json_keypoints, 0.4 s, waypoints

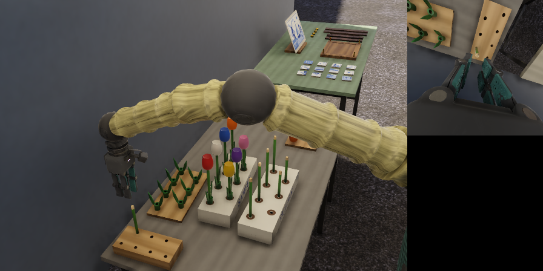R 882 -444 224, -1 0 -100, 41 91 0, 25. Base. Camera 619 574 1043, 1 -85 -53, -100 3 -5
{"arm": {"points": [882.5, -443.8, 343.6, 872.5, -464.1, 223.6, 890.7, -423.4, 223.5]}, "base": [0.0, 0.0, 0.000]}

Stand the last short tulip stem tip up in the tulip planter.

{"arm": {"points": [886.6, -443.9, 308.3, 877.6, -463.9, 188.2, 895.2, -423.0, 188.4]}}
